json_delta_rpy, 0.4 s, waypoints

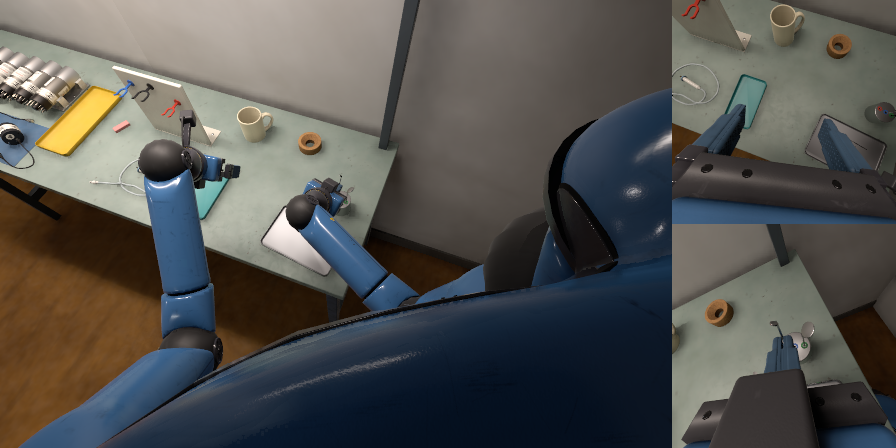R 524 -225 147, 49 -57 -66, -82 -56 -13, 1. L 620 44 280, 52 -22 -82, -55 -82 -13, 94. Camera 87 -26 900, 40 -18 -90, -41 -91 0

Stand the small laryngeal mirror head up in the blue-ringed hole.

{"right": {"position": {"x": 3.8, "y": -7.2, "z": -2.2}, "rotation": {"roll": -6.2, "pitch": 4.5, "yaw": 1.3}, "grip": 0.00}, "left": {"position": {"x": -0.2, "y": -0.1, "z": 0.1}}}
